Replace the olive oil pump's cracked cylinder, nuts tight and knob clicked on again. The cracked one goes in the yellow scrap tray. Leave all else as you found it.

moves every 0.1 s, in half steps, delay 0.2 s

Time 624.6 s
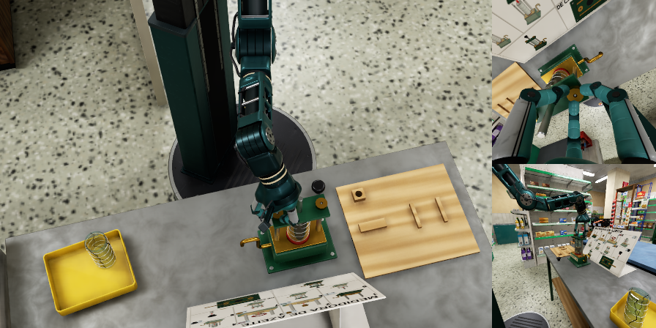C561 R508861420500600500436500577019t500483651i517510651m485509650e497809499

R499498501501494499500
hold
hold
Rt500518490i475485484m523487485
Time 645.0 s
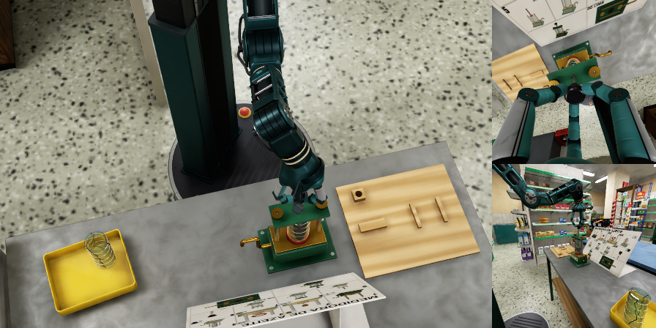C561 R520843423500600500420500559027t500479652i520511652m480511652e501806495

R500506500t500520490i476481484m523485487
R501504501i476481484m523485487
R502504504i477481484m523485487
R502502504i477481484m522485487
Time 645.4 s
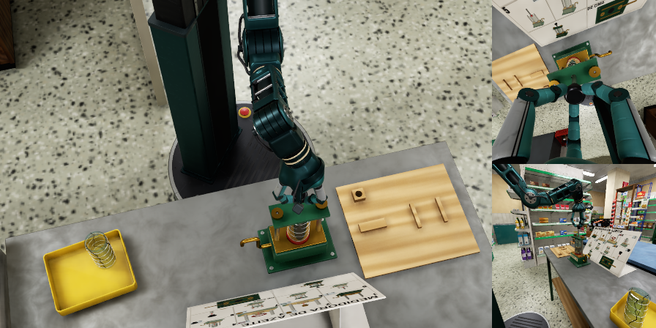C561 R520843423500600500419500559027t500480652i519511651m481511651e501806496

R503502503i477481484m522485487
R503502503i477481484m522485487
R504500504i477481484m522485487
Ri477481484m522485487
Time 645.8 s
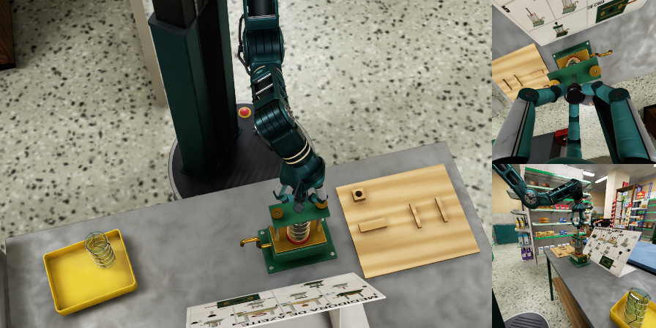C561 R521843423500600500419500559027t500480652i519511651m481511651e501807496

R501502499t500517491i480483486m519486489
R500504497t500514494i484485490m515489493
R499506499i484485490m515489493
R499506499i484485490m515489492
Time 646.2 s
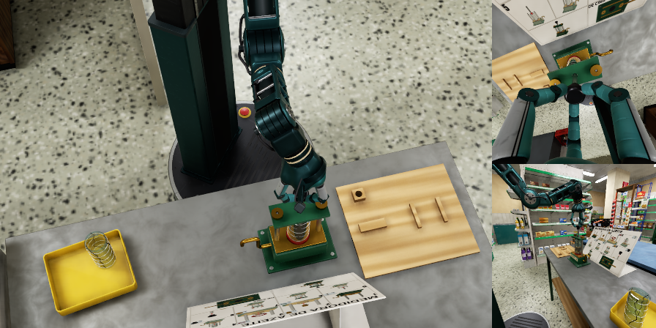C561 R521843423500600500419500559027t500480652i520511652m480511652e501807496

R500508500i484485490m515489492
R500508500i484485490m515489492
R501510501i484485490m515489492
R500510500i484485490m515489492
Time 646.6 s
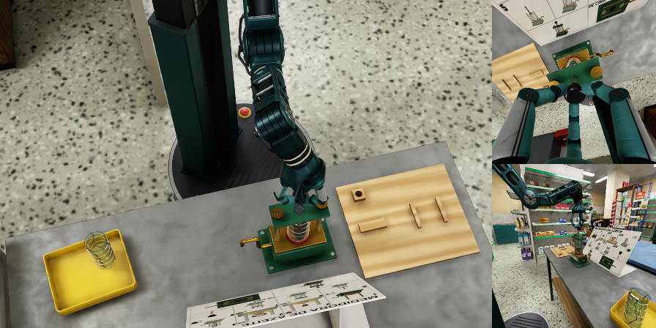C561 R521845423500600500419500559028t500479652i520511652m480511652e501807496

R500510500t500515493i483485489m517488491
R499510501t500517492i480483487m519486489
R499510501t500519490i478482485m522485487
R500512500503500500500t500520490i477481484m523485486
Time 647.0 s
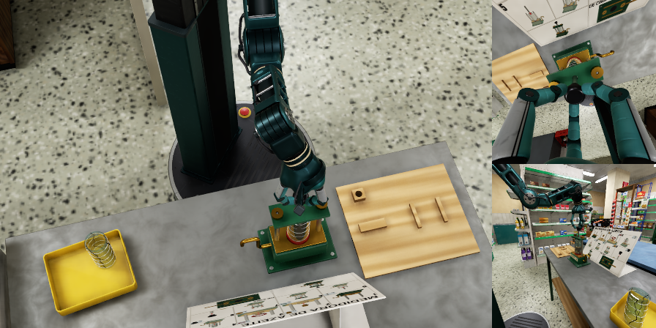C561 R521846423500600500419500559027t500479652i520511652m480511652e501807497

Ri477481484m523485486
R499510501i477481484m523485486
Ri477481484m522485486
Ri477481484m522485486
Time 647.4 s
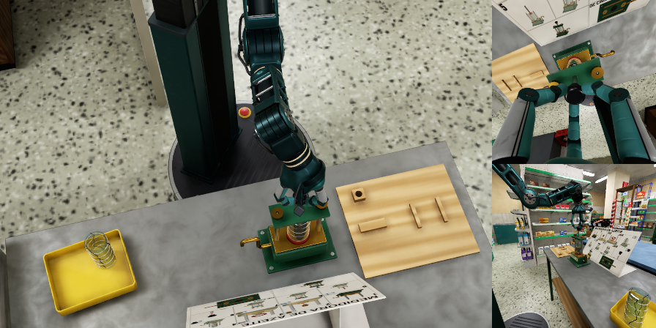C561 R521846423501600500419500559027t500480651i520511651m481511652e501807496

R501500499500500500500i477481484m522485486
Ri477481484m522485486
Ri477481484m522485486
R500502500i477481484m522485486
Ri477481484m522485486
